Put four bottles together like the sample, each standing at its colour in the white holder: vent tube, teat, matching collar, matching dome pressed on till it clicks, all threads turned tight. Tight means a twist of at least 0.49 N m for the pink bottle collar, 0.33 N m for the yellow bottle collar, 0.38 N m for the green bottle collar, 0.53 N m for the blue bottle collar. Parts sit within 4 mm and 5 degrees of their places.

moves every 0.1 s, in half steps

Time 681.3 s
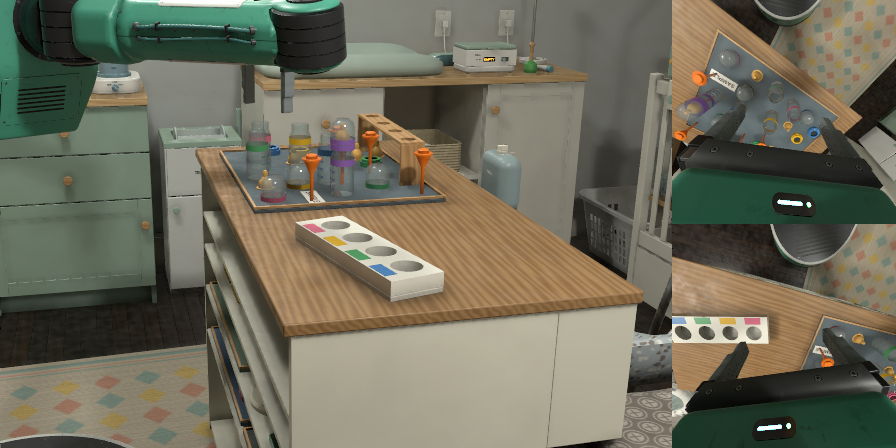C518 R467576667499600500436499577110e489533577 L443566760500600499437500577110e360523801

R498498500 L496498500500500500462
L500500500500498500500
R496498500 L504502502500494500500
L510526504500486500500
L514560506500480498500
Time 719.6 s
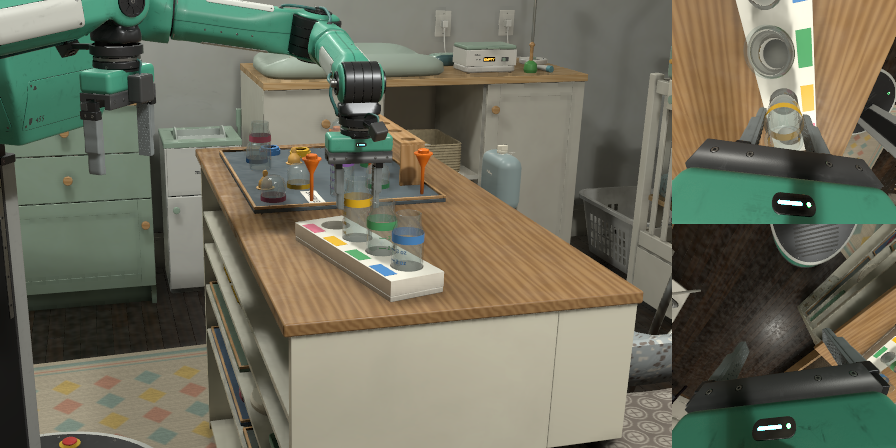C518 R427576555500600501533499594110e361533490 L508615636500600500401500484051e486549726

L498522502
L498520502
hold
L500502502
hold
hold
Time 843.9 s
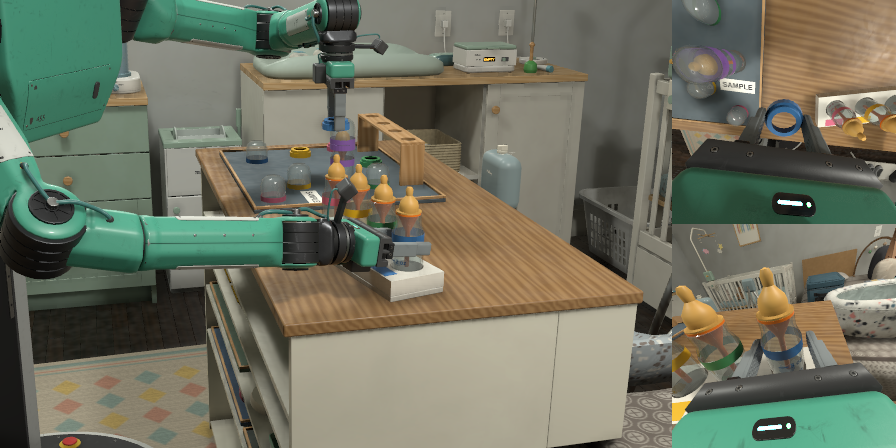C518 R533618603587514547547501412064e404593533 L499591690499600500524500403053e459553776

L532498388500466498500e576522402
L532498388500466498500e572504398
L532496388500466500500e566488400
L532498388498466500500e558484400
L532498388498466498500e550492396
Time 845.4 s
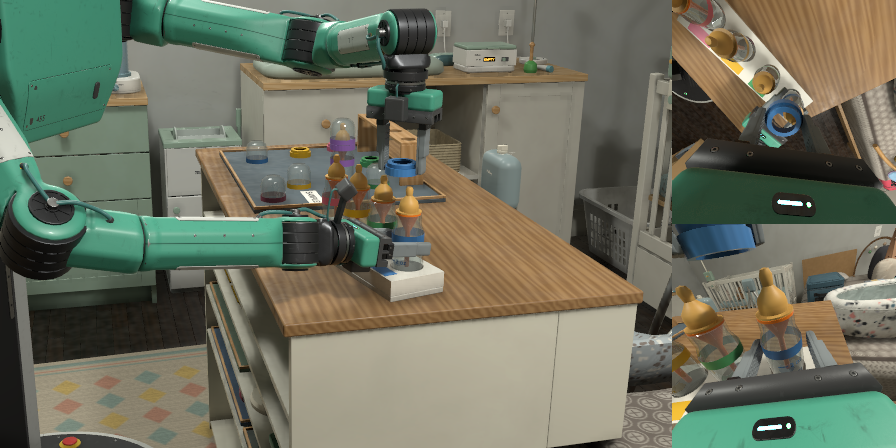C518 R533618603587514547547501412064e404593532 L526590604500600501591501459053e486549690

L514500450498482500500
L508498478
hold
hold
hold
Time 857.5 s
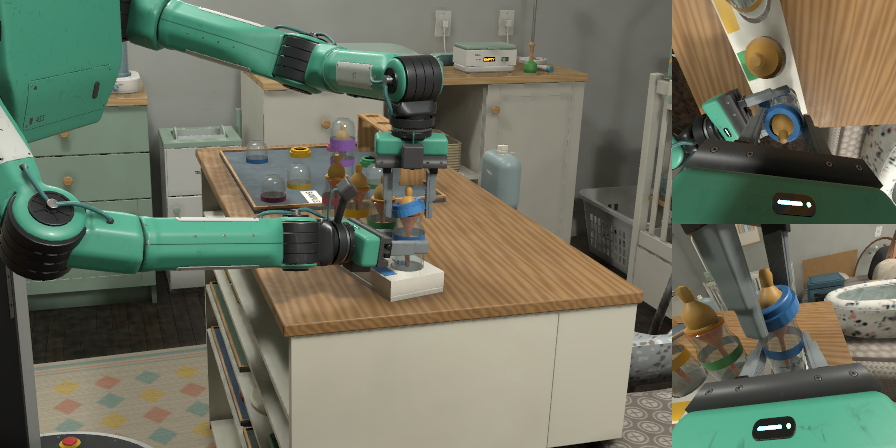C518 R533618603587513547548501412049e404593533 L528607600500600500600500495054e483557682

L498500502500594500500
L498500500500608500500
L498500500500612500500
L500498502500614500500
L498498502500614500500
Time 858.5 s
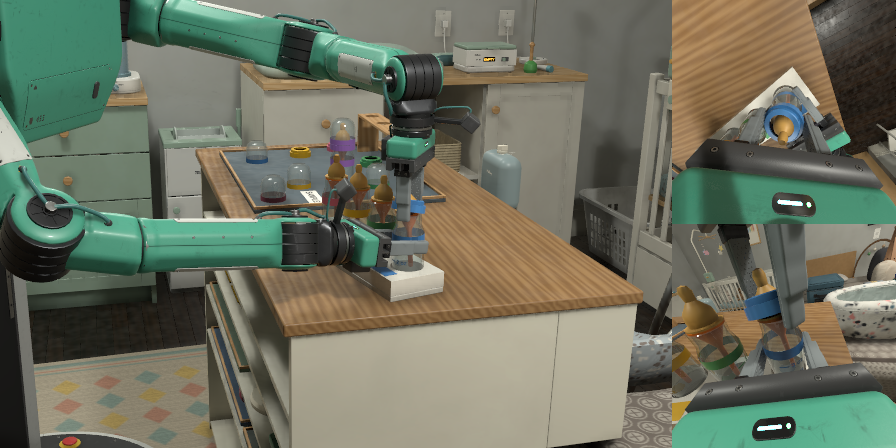C518 R533618603587513547547500412049e403594533 L529607600501600500454501411054e484551683

L494504498500614502500
L494504498500616502500e496506492
L492504500500616502500
L494504500500614504500
L494504502500614504500
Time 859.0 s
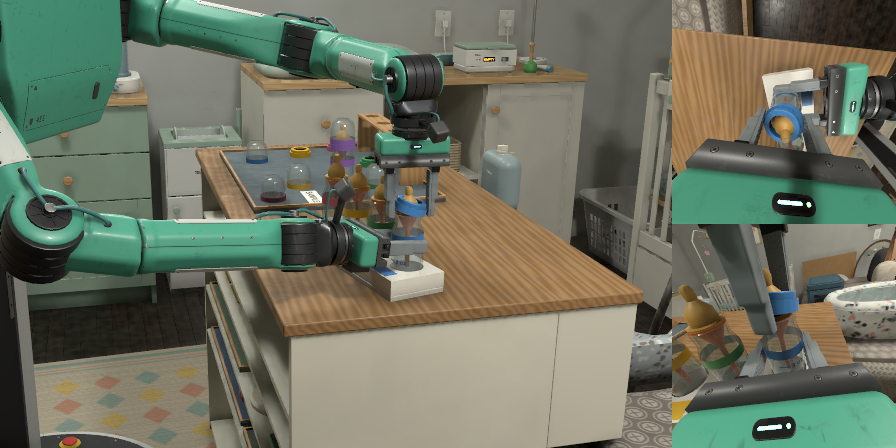C518 R532618603587513547547500412049e403594533 L529607600501600500401501483054e484550683

L492506502500616502500
L496504504500614500500
L496502504500614502500
L496500504502614502500
L498500504502614500500
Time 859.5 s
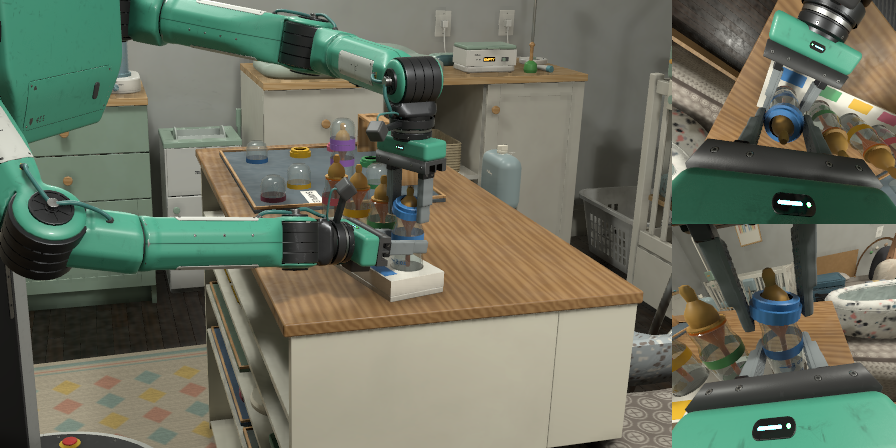C518 R532618603587514548548501412049e404593533 L528608599500600499443501582054e485549683

L498502504500612500500
L498502506500612502500
L498502506502612502500
L500502504502608500500
L500502504500596500500
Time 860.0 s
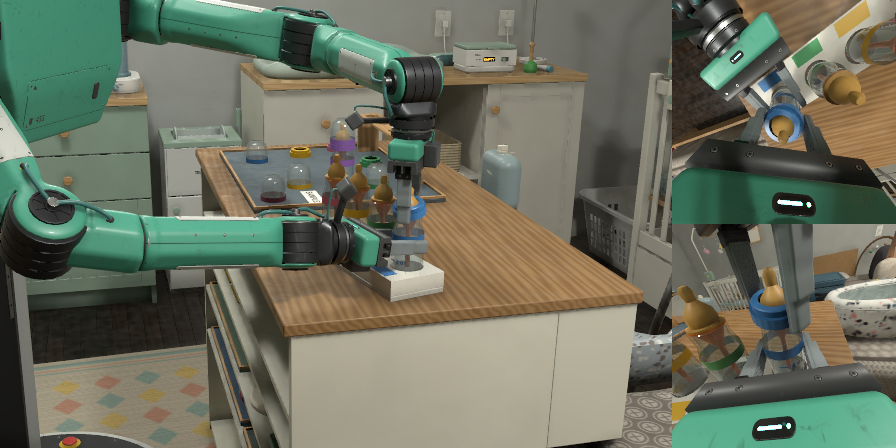C518 R533618603587514547548501412049e404593533 L528608599500600499538501593054e485547683

L498502504500578500500
L500502504502558500500
L500502504502546500500
L500502504500542500500
L500502504500532500500
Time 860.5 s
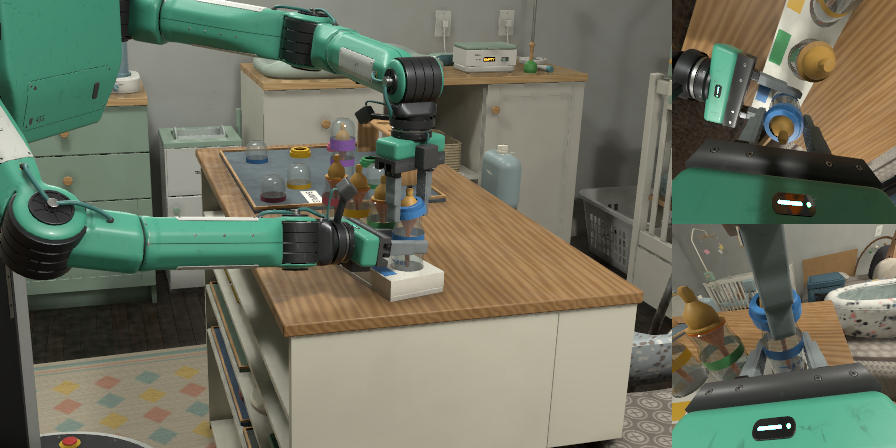C518 R533618603587514547548501412049e404593533 L528608600499600499577501564054e485546683

L500502502500516498500
L500502502
hold
hold
L500502502500498500510
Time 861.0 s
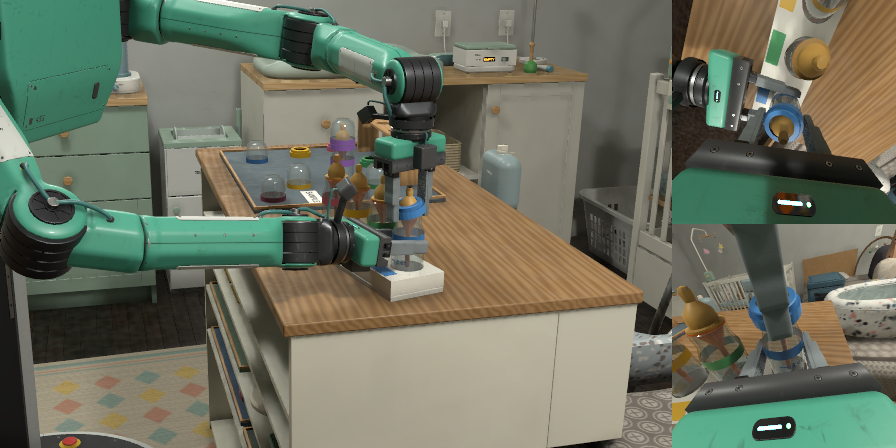C518 R533618603587514547548501412049e404593533 L528608600500600499579500561055e485546683

L500502502500498500508
hold
hold
L498496502500486500500
L498498502500460500500
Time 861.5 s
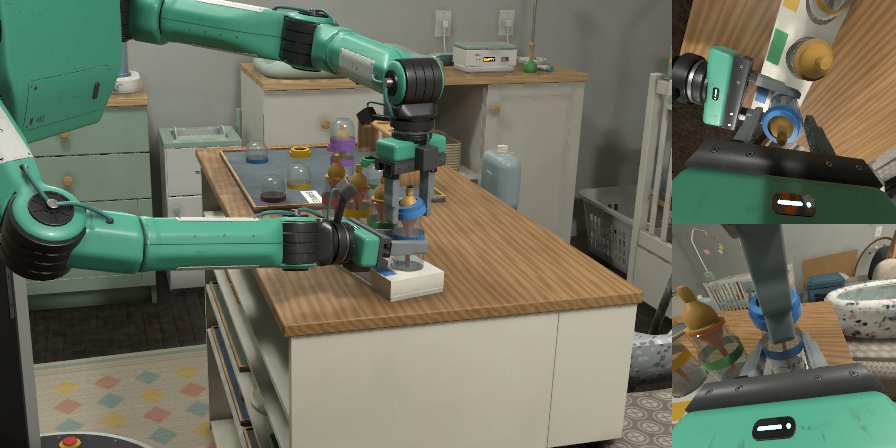C518 R533618603587513547548501412049e404593533 L528608600500600500575501567062e485547683

L498498502500430500500
L498498502500406498500
L498498502500392498500
L498498502500388500500
L498498502500386500500e496514490
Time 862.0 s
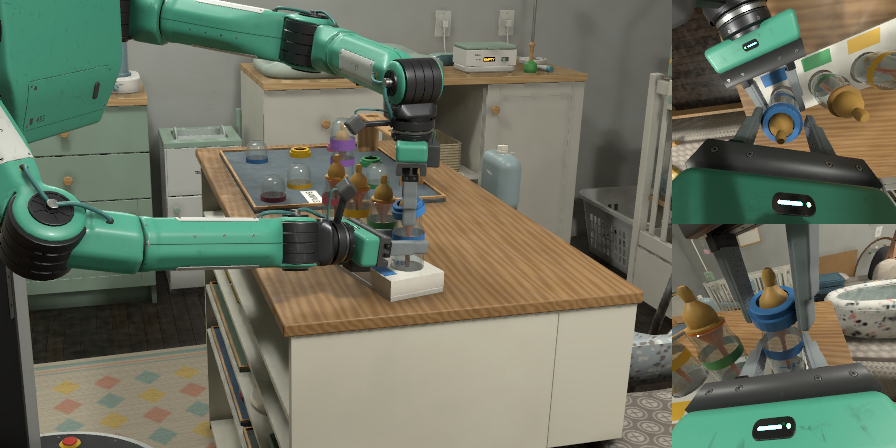C518 R533618603587513547548501412049e404593533 L528608600500600500495500600062e485547683

L498498502500386500500
L496500502500386500500
L498498502500386500500
L498498502500402500500
L498498502500428500500
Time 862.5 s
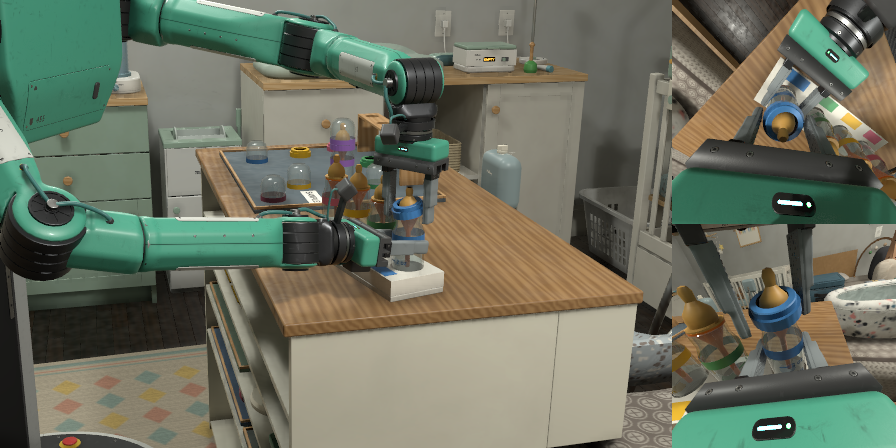C518 R533618603587513547548501412049e404593533 L528608600500600500416500554062e484549683

L498498502500446500500
L498498502500454498500
L498498502500466498500
L498498502500482500500
hold
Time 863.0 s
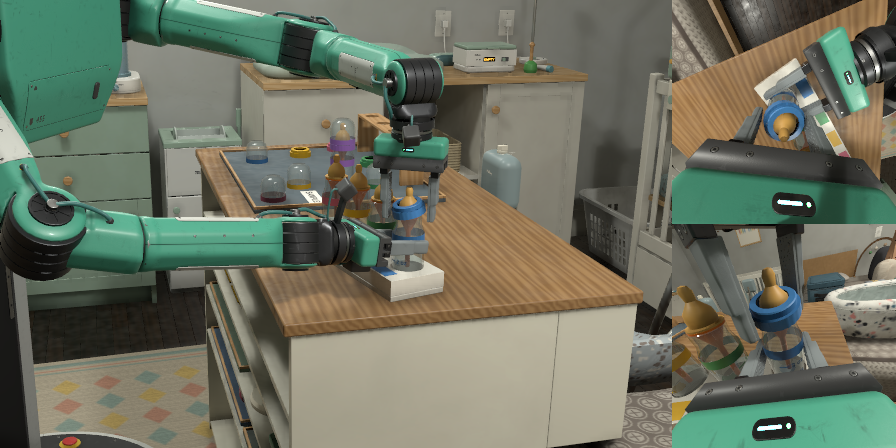C518 R533618603587513547548501412049e404593533 L528608600500600500404500526062e484550683

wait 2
L498498502500500500460
L498498502500500500460
L498498502500500500460
L498498502500500500490
L498498502500504500490
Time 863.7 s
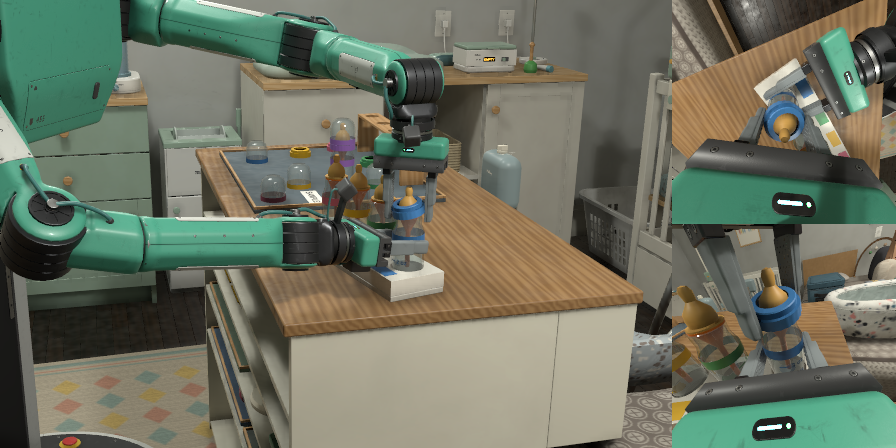C518 R533618603587513547548501412049e404593533 L528608600500600500404500526053e484550683

L498498502500512500490
L498498502500528500500
L498498500500548500500
L498498500500572500500
L498498502498594500500
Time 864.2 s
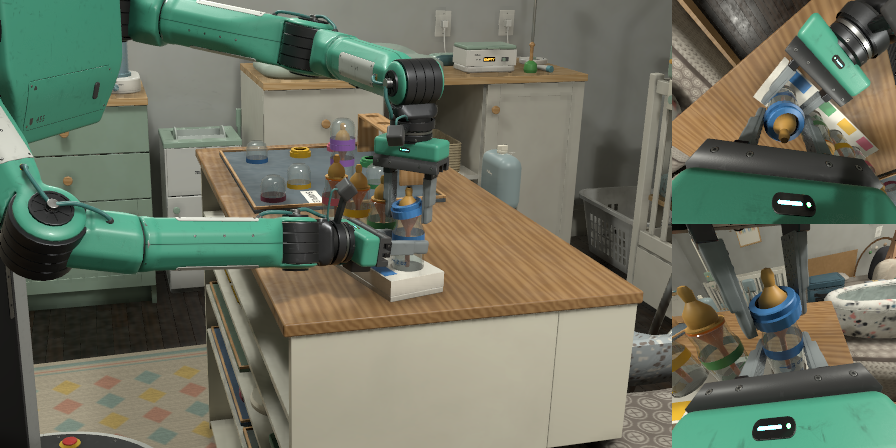C518 R533618603587513547548501412049e404593533 L528608600500600500418500557053e484549682

L498498502498608500500
L498500502500612500500
L496500502500604500500
L496500502500586500500
L496500502500574500500
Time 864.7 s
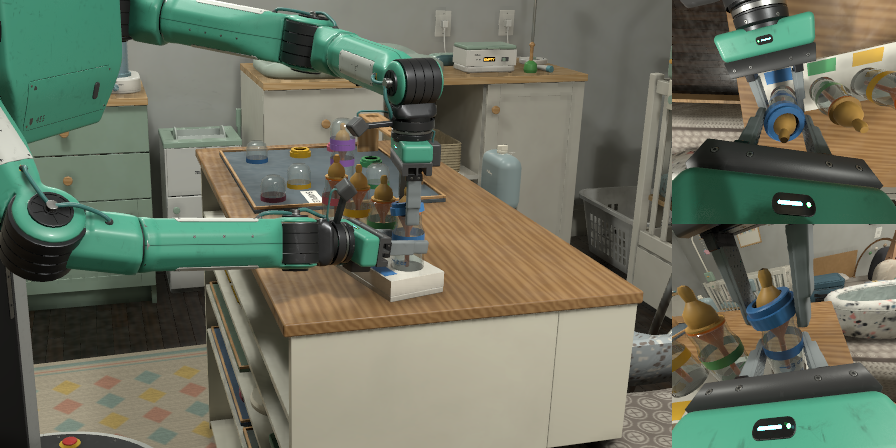C518 R533618603587513547548500412049e404593533 L528608600500600500495500600053e485548683

L498500500500568500500
L498500500500558500500
L498500502500542500500
L496500502500530500500
L496500502500522500500
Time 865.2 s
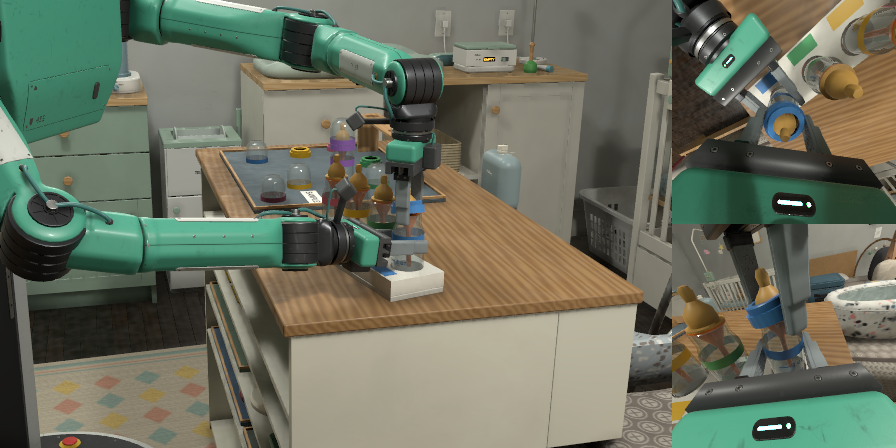C518 R533618603587513547548501412049e404593533 L528608600500600500540500592053e485547683

L496500500500516500500
hold
hold
hold
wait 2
L496500500498506502500
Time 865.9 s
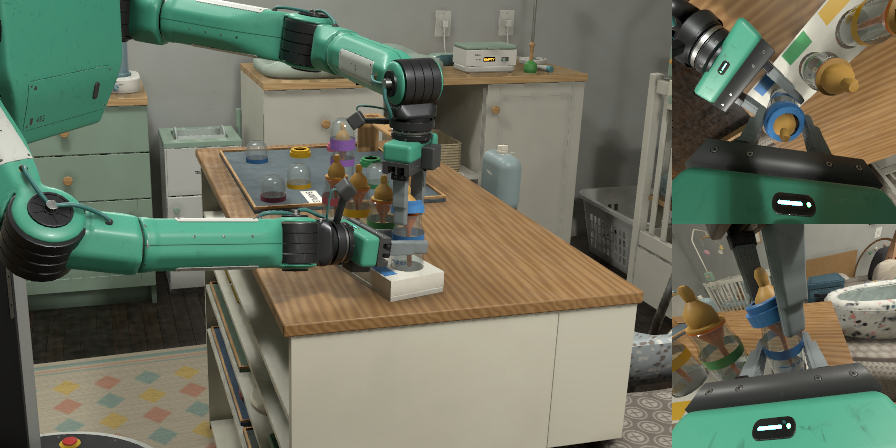C518 R533618603587513547548501412049e404593533 L528608600501600500547499588053e485547683

L496500500498514502500
L496500500500518500500
L498500500500520500500
L496500500498520500500
L496500500498518500500
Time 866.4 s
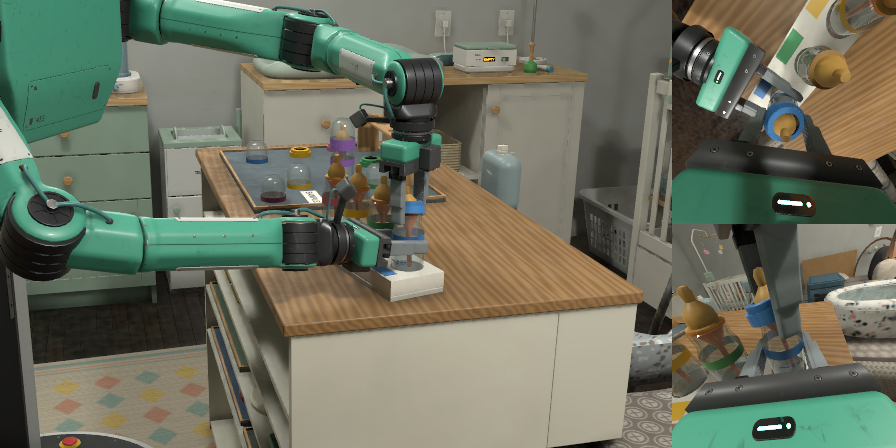C518 R533618603587513547548501412049e404593533 L528608600500600500560500580053e485547683

hold
hold
hold
hold
L496500502500502502500
L496500502500508502500
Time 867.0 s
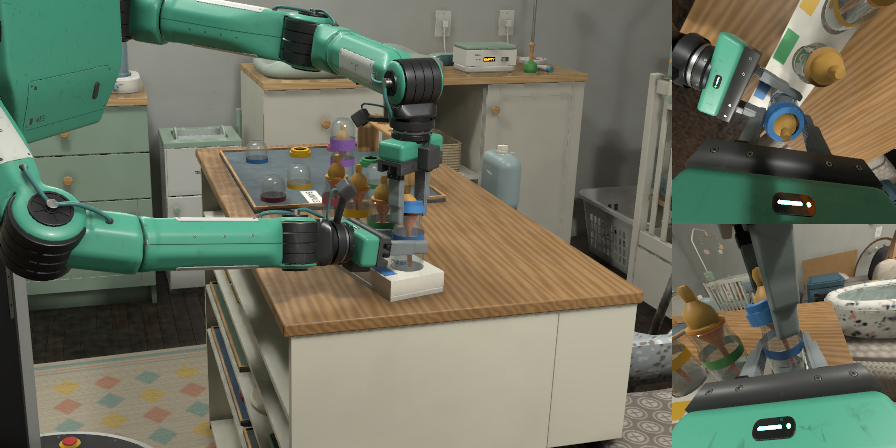C518 R533618603587513547548501412049e404593533 L528608600500600500564500576053e485547683

L498500500500514500500
L498500500500518500500
L496500500500518500500
L496500502498518500500
L496500500498518500500
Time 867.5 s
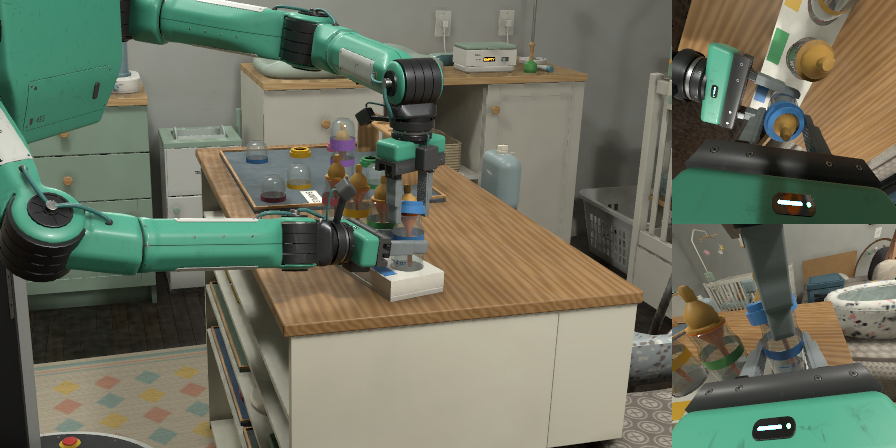C518 R533618603587513547548501412049e404594533 L528608600501600500576500565053e485546683

L496500502500512502500
hold
hold
L496500500500500500510
L496500500500500500509
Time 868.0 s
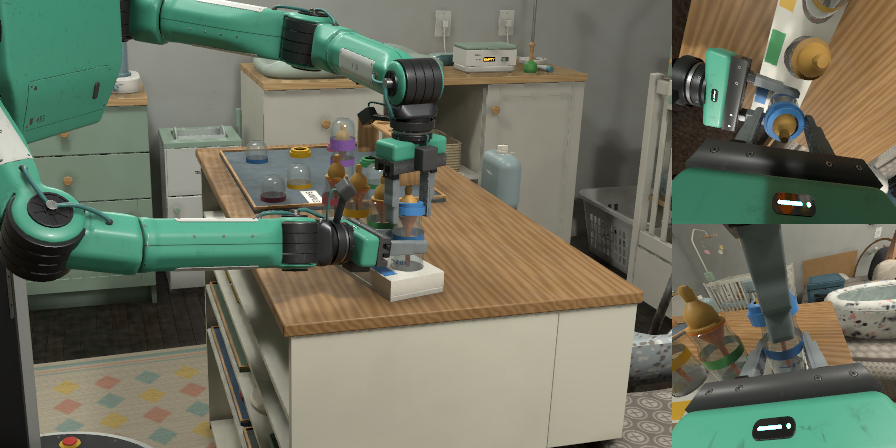C518 R533618603587513547548501412049e404593533 L528608600500600500579500561063e485546683

hold
hold
L498498504498494500500
L498498504500472500500
L498498502500444500500
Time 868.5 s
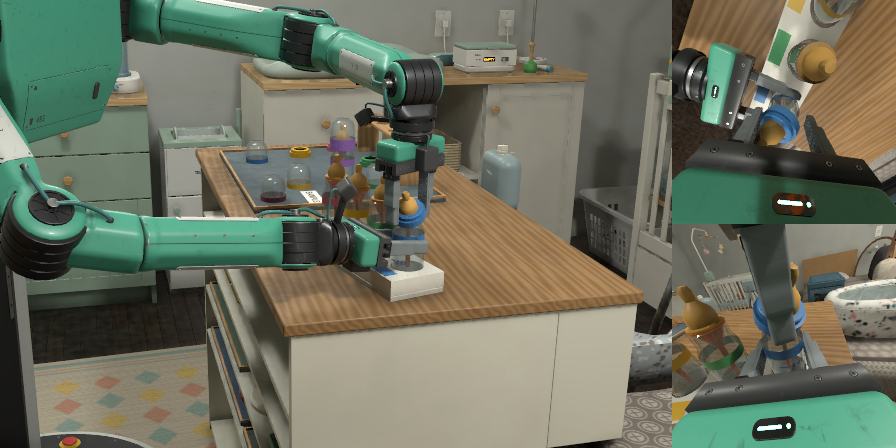C518 R533618603587514547548501412049e404593533 L528609600500600500570500572062e485547683

L498496500500416498500
L498498502500398498500
L498498502500390500500e496514490
L498498502500392500500
L500498502500410500500
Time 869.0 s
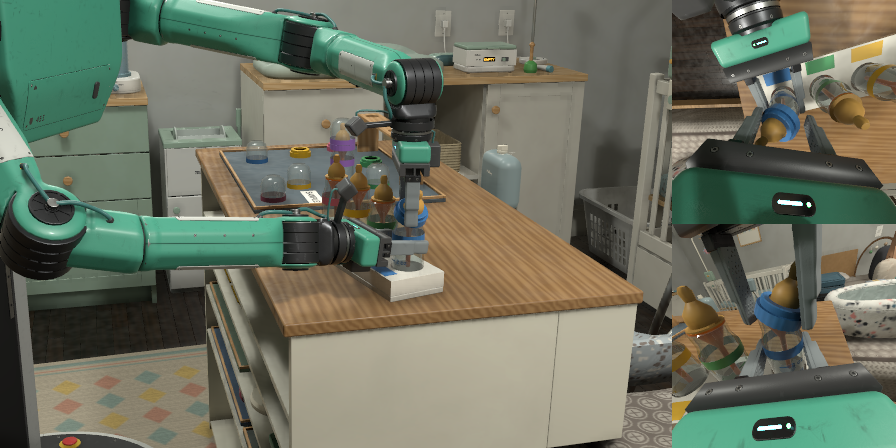C518 R533618603587514547548501412049e404593533 L528608600500600500487500599062e485548683

L498500504500430500500
L498500502500442500500
L498500504500448500500
L498498504500468500500
hold
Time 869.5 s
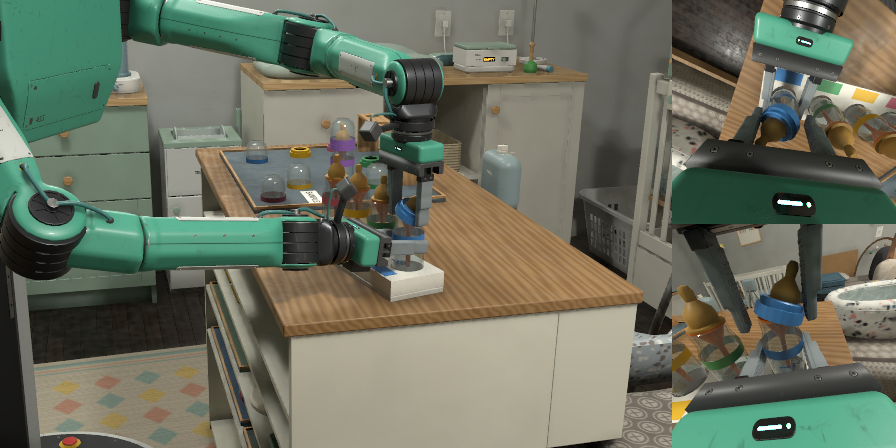C518 R533618603587514548548500412049e404593533 L528608600500600499447500585063e484549683

hold
L498500504500500500460
L498500504502500500460
L496500506502500500460
L496500506502502500490
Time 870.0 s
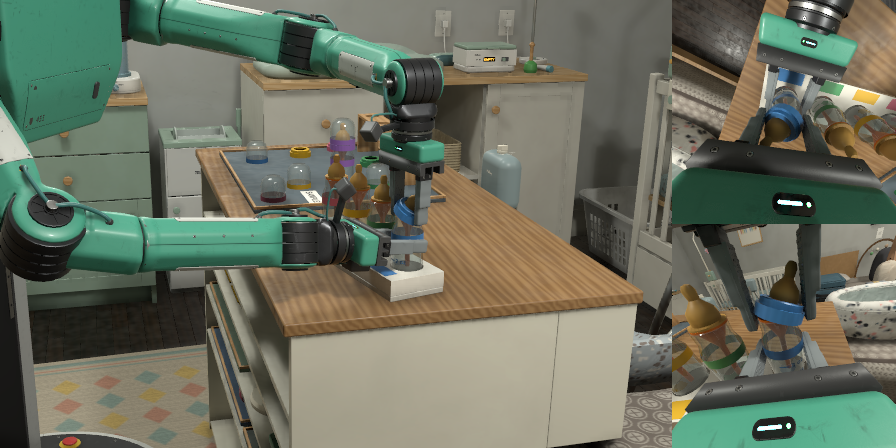C518 R532618604587513548548500412049e404593533 L528608599500600499446501584052e484549683

L496500506502502500490
L496500506502508500490
L496500506502520502500
L496500506502540502500
L496500506502558502500
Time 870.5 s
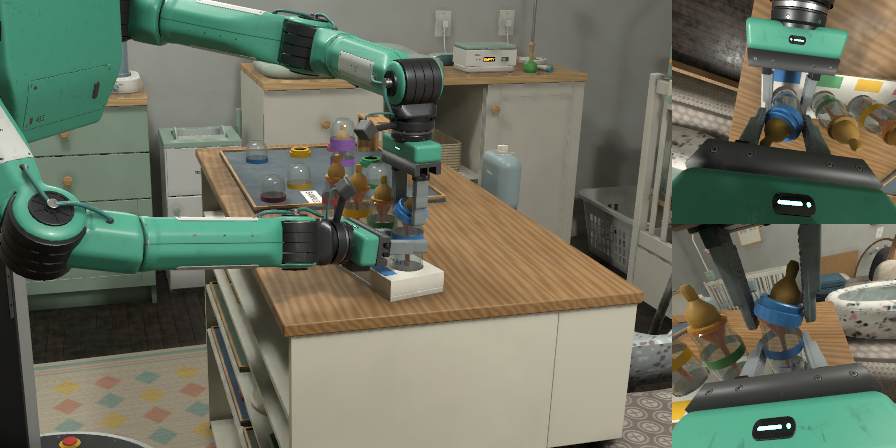C518 R532618604587513548548500412049e404593533 L528608599500600499463501593052e484549683

L498500506500568500500
L498500506500570500500
L498500506502570500500
L500500506502568500500
L500500506502562500500
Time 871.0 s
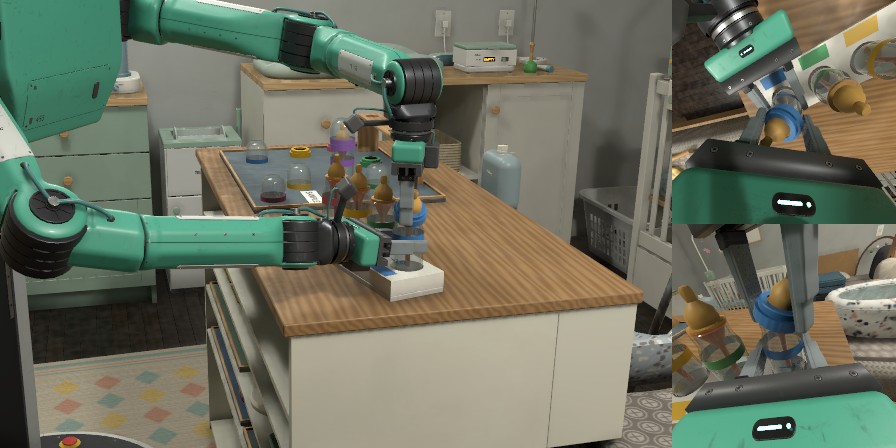C518 R533618604587514548548501412049e404592533 L528608599500600499522501598052e485548683

L500500506502554500500
L500500506502540500500
L500500506500528500500
hold
L502500506
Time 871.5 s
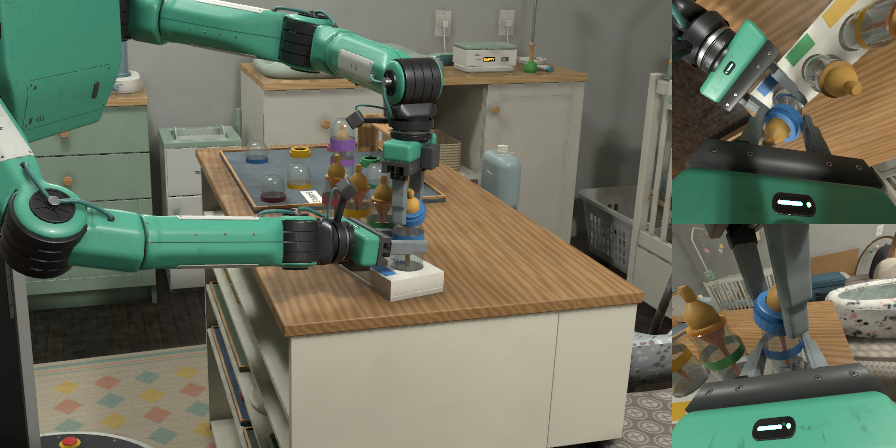C518 R533618604587514548548501412049e404592533 L528608599500600499546501589052e485547683

hold
hold
L502500506502502498510
hold
hold
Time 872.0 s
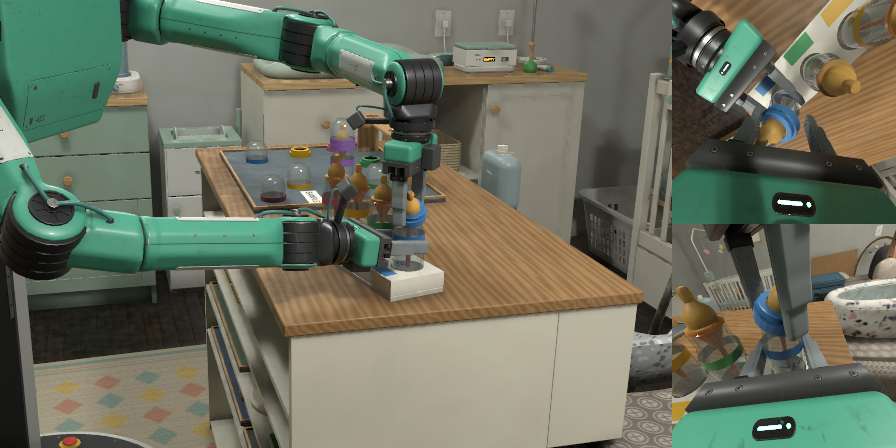C518 R533618603587514547548501412049e404593533 L528608600500600500546500589063e485547683

L498498502500502500500
L498498502500488500500
L498498502500460500500
L498498502500430498500
L498498502500406498500
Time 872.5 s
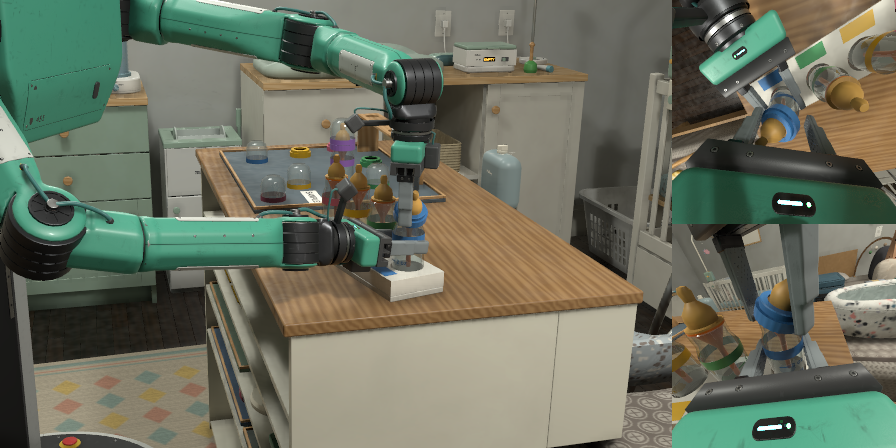C518 R533618603587514547548501412049e404593533 L528608600500600500513500599063e485547683

L498498502500406500500
L500500504500424500500
L498500504500440500500
L498498502500446500500
L498498502500460500500
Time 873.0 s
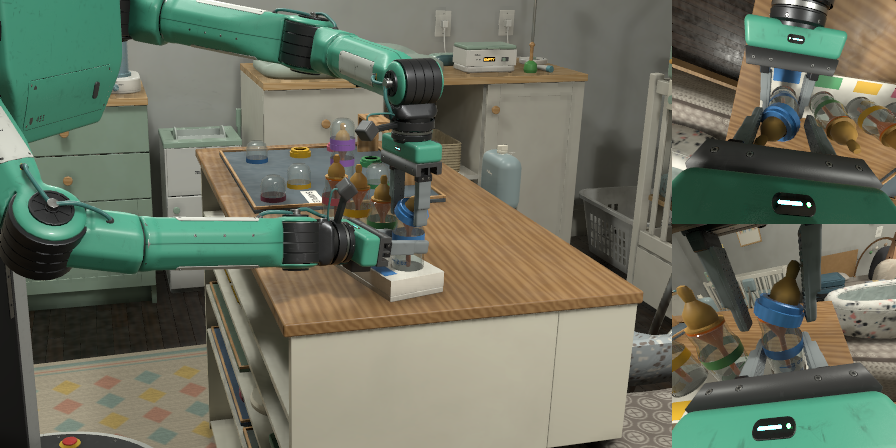C518 R533618603587514547548501412049e404593533 L528608600500600500452500588063e485548683

L498498502500480500500
hold
hold
L498498504500500500460
L498498502500500500460
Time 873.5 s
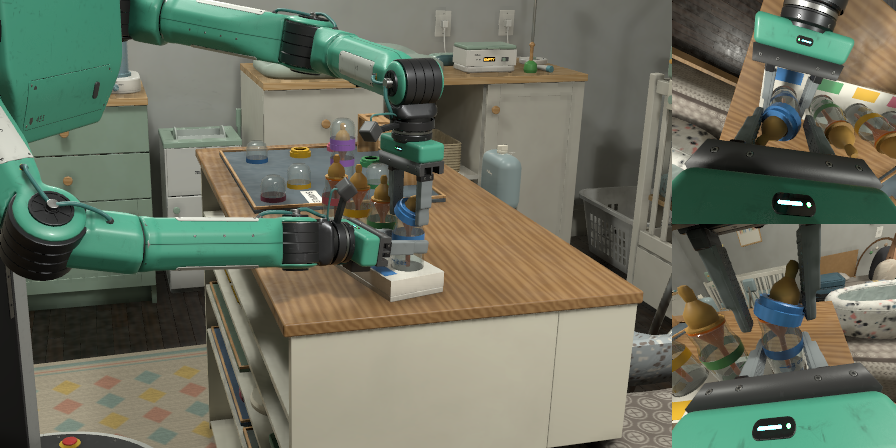C518 R532618604587513548548500412049e404593533 L528608599500600499448501585052e485548683

L496500504502500500460
L496500504502500500490
L496500506502502500490
L496500506500508500490
L496500506500518502500
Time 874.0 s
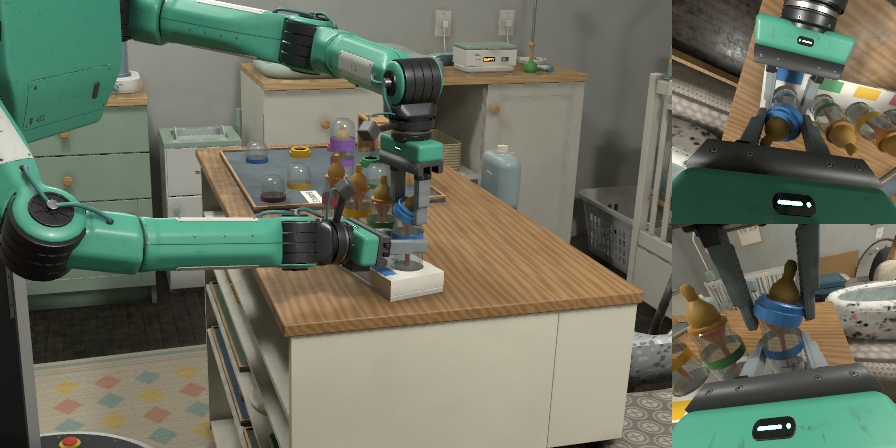C518 R532618604587513548548500412049e404593533 L528608599501600499451501587052e485548683

L496500504502538502500
L496500504502558502500
L496500504502568500500
L498500506502568500500
L500500506502568500500
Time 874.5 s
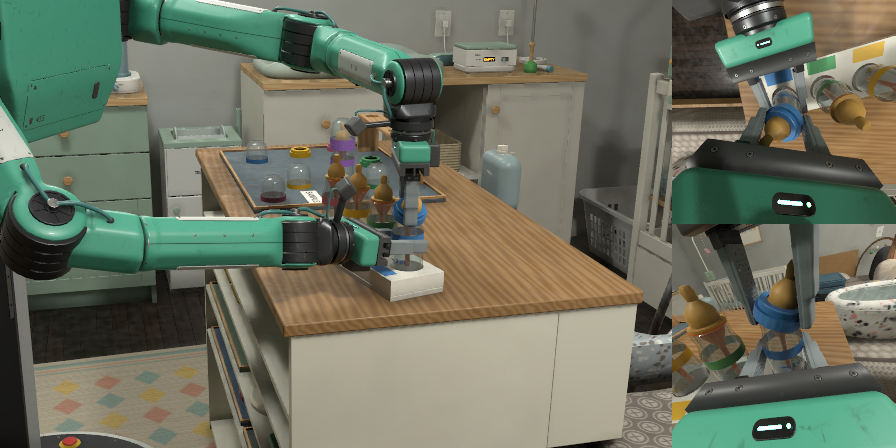C518 R532618604587514548548501412049e404593533 L528608599500600500500500600052e485547683

L500500506500568500500
L498500504500562500500
L500500506502552500500
L502500506502538500500
L502500506500526500500
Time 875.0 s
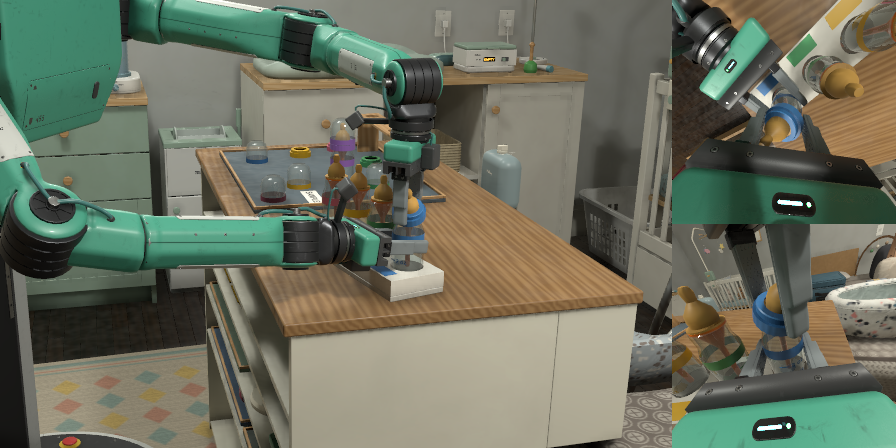C518 R533618604587514548548501412049e404592533 L528608599500600500542500591052e485547683

L502500504500514500500
hold
hold
hold
L502500504500500498511
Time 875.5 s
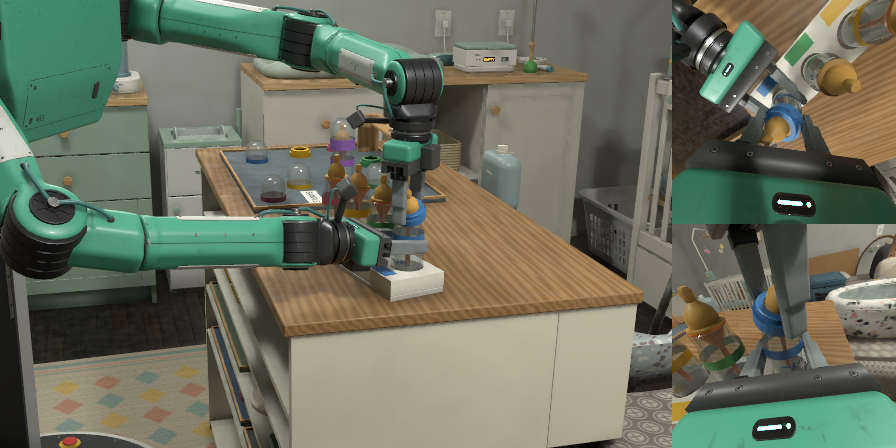C518 R533618604587514548548501412049e404593533 L528608599499600499548501588052e485547683

hold
hold
L496496502
L496496502500486500500
L498496502500460500500
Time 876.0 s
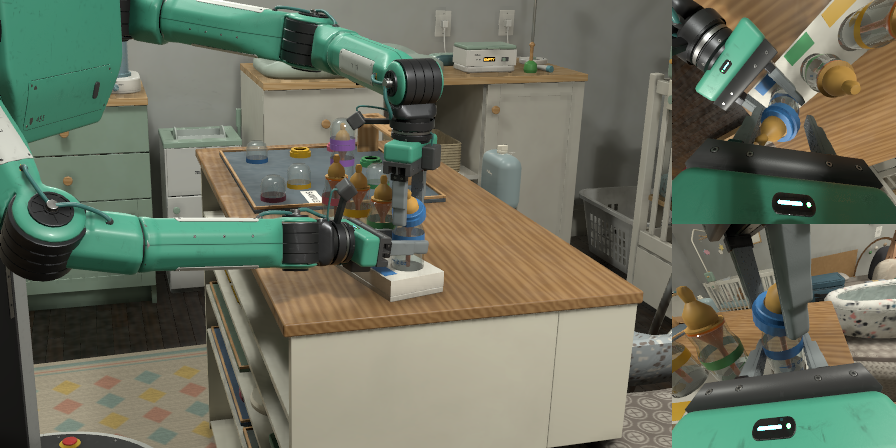C518 R533618603587513547548501412049e404593533 L528608600500600500541500591063e485547683

L498498500500432500500e496512490
L498498500500406500500
L498500502502404500500
L498498502500422500500
L496498502500438498500
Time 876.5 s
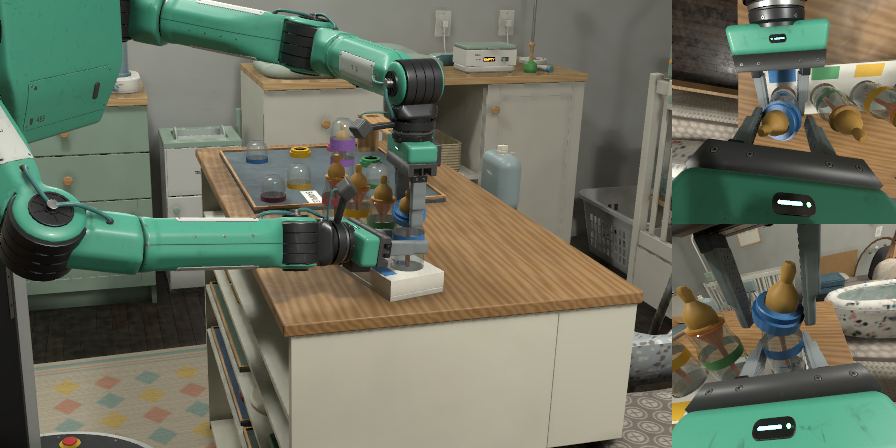C518 R533618603587513547548501412049e404593533 L528608600500600500470500595063e485548683

L498498502500442498500
L498498502500456500500
hold
L498500502500494500500
hold
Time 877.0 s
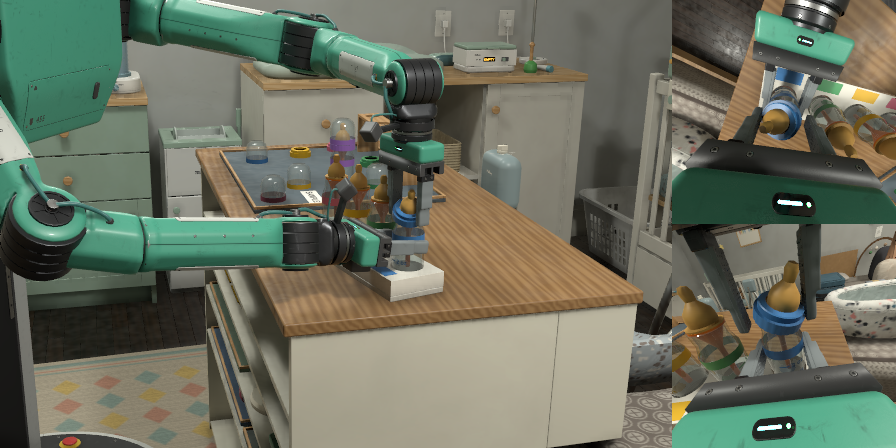C518 R533618603587513547548501412049e404593533 L528608600500600500446500584063e485549683

hold
L496498502500502500460
L496498502500502500460
L496498504502500500460
L498500506502500500490
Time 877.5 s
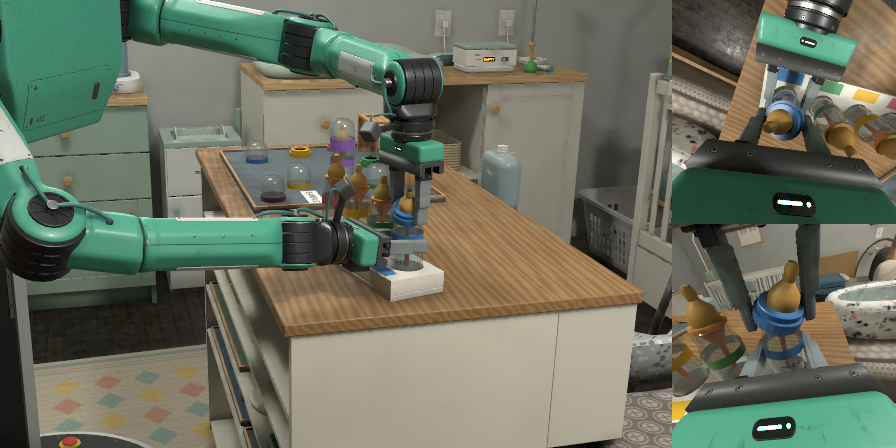C518 R532618604587513548548500412049e404593533 L528608599501600500447501585053e485549683

L496500506500504500490
L496500506500512502490
L496500506502528502500
L496500504502548500500
L498500504502564500500
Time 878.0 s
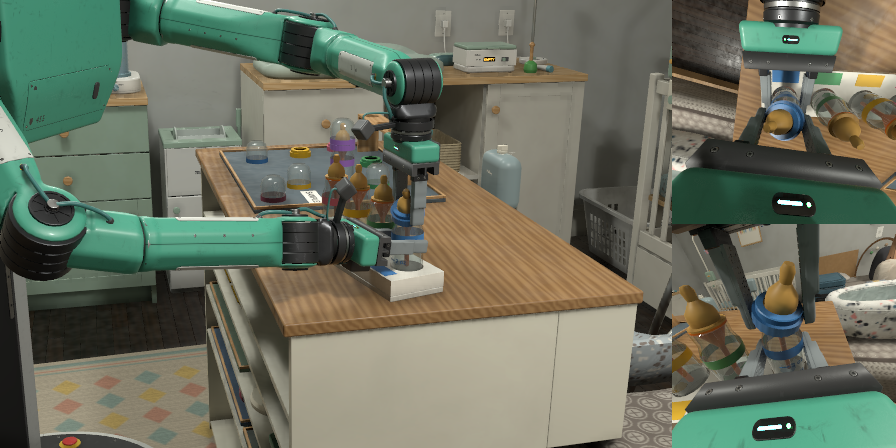C518 R532618604587513548548501412049e404593533 L528608599501600499470501595053e485548683

L498500506502568500500
L498500504502568502500
L498500506500568502500
L500500506500564500500
L500498506500558498500
